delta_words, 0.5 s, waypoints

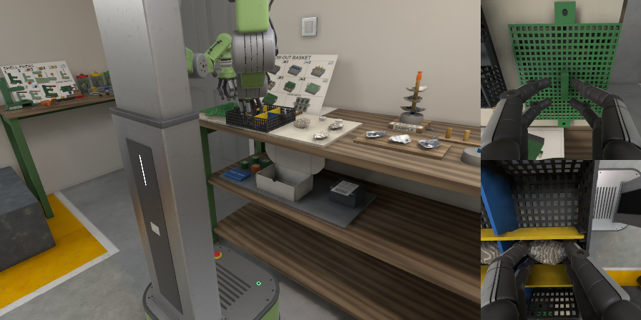R 22 340 1207, 0 100 0, -68 0 -74, 51, tips 18 -56 151, 18 11 156, -18 8 156, -18 -54 152. L -77 290 1481, 0 100 0, -70 0 72, 30, tips 18 23 146, 18 -23 146, -18 -23 146, -18 23 147. Base. Camera 1180, -2 40 92, 100 6 0

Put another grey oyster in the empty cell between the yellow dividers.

R right 0 tipaway 0 open 3t500496499i500499500m500499500r500501499 L right 0t500499499i500500500m500500500r500500500 B500500500
